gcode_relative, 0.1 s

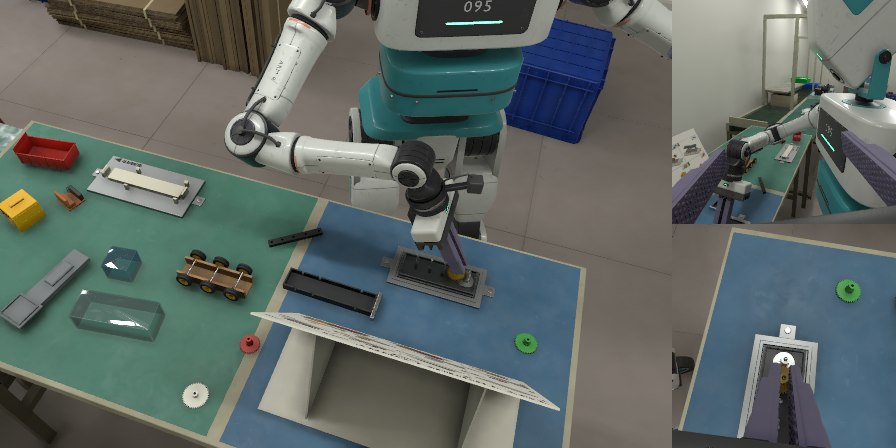R 439 -30 61, 18 40 -90, 92 -40 1, 9. L 288 245 482, -10 -99 -9, -98 8 20, 128. Camera 1033 -309 982, -61 5 -79, 7 100 1

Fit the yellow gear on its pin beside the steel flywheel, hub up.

T1 G91 G1 X0.0 Y0.1 Z-4.3 A0.0 B0.0 C0.0 S0.0
